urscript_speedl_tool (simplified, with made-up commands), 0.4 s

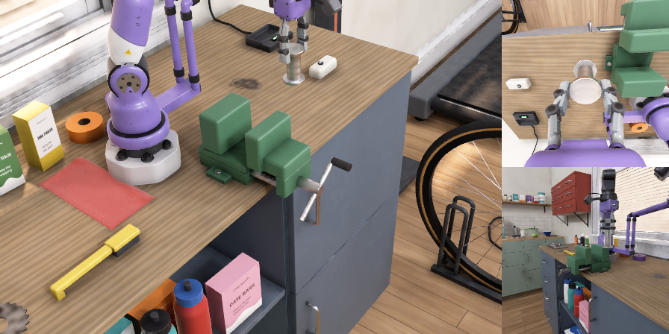R 46 613 1140, 1 100 1, -63 1 -77, 42. Camera 1697, -4 61 79, 100 6 0

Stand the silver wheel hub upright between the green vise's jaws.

speedl(in_tool([-0.008, 0.224, -0.003, 0.00, 0.00, 0.00]), a=5)
rq_move(154)
